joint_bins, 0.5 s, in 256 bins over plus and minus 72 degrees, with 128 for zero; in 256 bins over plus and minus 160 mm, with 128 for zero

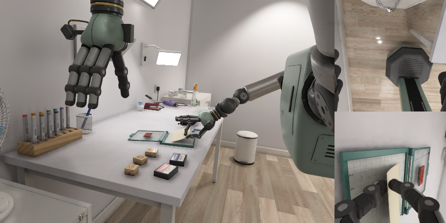R joints 61 106 -88 128 -13 -6 84, 480 -421 55, 73 25 -64, 61 20 77, 0, tips 0 -11 146, 23 94 137, 0 5 148, -23 91 138. L joints 155 29 -139 100 -75 50 -127, 500 254 313, 0 0 -100, 0 -100 0, 126, tips 0 76 145, 23 -74 147, 0 -74 147, -23 -74 147. Torso joints 590. Camera 241 651 376, 30 -93 -19, -94 -32 6

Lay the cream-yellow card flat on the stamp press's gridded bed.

129 118 143 124 91 125 141 0 128 125 129 128 132 125 128 137 130 128 136 122 128 128 128 128 128 128 128 255 128 128 128 128 128 128 128 128 128 128 128 128 128
